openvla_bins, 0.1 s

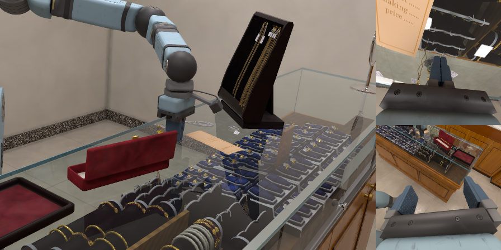R -811 -249 891, 91 41 10, 9 3 -100, 94. L -34 23 1141, -10 94 34, -50 25 -83, 0. Camera 421, 10 -94 -34

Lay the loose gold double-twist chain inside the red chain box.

128 128 128 128 128 128 255 128 121 125 128 124 128 0
